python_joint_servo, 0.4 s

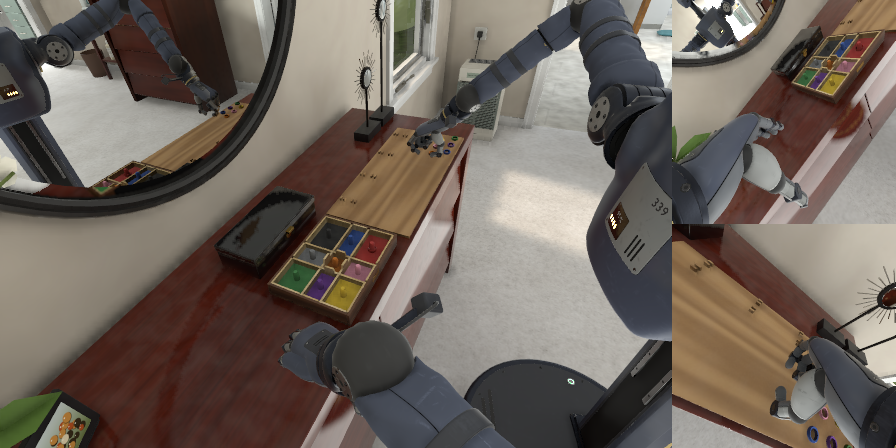R joints 7 111 -49 105 62 -14 56, 404 -584 829, 1 1 -100, 95 -32 0, 18, tips 17 24 107, 17 70 108, 6 43 74, -10 40 66, -22 39 60. L joints 101 63 -101 109 -90 51 -173, 539 226 951, 0 0 -100, -77 64 0, 96, tips 15 12 123, 21 -106 124, 4 -106 125, -13 -107 122, -28 -104 102. Torso joints 628. Base. Camera 443 475 1461, 19 -73 -65, -98 -18 -9
right.servo_j([0.127, 1.934, -0.854, 1.825, 1.080, -0.250, 0.979])
right.gripper.move(0.018)
right.move_thumb(0.017, 0.024, 0.107)
right.move_index(0.017, 0.070, 0.108)
right.move_middle(0.006, 0.043, 0.074)
right.move_ring(-0.010, 0.040, 0.066)
right.move_little(-0.022, 0.039, 0.060)
left.servo_j([1.764, 1.097, -1.755, 1.897, -1.570, 0.890, -3.016])
left.gripper.move(0.096)
left.move_thumb(0.015, 0.012, 0.123)
left.move_index(0.021, -0.106, 0.124)
left.move_middle(0.004, -0.106, 0.125)
left.move_ring(-0.013, -0.107, 0.122)
left.move_little(-0.028, -0.104, 0.102)
torso.move(0.628)
base.move(0.000, 0.000, 0.000)

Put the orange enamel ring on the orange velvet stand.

right.servo_j([0.107, 1.938, -0.924, 1.668, 1.181, -0.218, 1.024])
right.move_index(0.017, 0.070, 0.107)
right.move_middle(0.006, 0.044, 0.074)
right.move_ring(-0.010, 0.040, 0.065)
right.move_little(-0.021, 0.039, 0.060)
